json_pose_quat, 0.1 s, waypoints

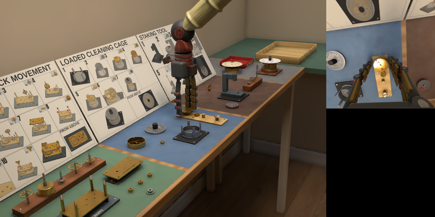R 769 -18 36, 0 0 -100, -32 -95 0, 60. Base. Camera 367 1272 562, 33 -87 -37, -94 -33 -5
{"arm": {"position": [0.769, -0.018, 0.036], "rotation": [0.001, 0.986, -0.165, 0.001], "gripper": 0.060}, "base": [0.000, 0.000, 0.000]}

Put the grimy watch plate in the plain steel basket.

{"arm": {"position": [0.768, -0.018, 0.037], "rotation": [0.000, 0.986, -0.165, 0.001], "gripper": 0.043}}
